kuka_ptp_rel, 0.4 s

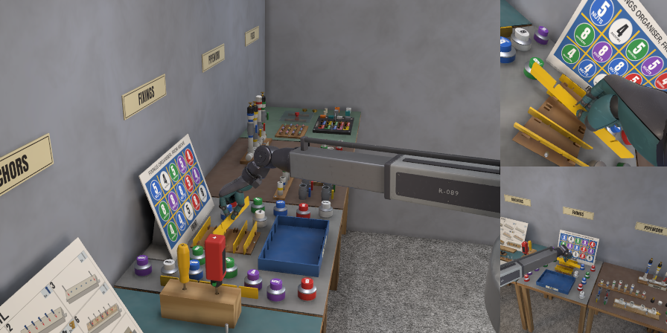R joints 11 85 269 20 -52 -32, 888 -93 892, 0 1 -100, 97 25 1, 0, tips 15 44 121, 22 57 121, 6 54 122, -8 29 65, -17 31 57. Torso joints 657. Base. Camera 157 1202 1639, 42 -83 -36, -89 -45 -1

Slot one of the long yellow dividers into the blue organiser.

PTP_REL {A1 0.69, A2 0.25, A3 -20.2, A4 1.38, A5 -0.08, A6 -1.93}
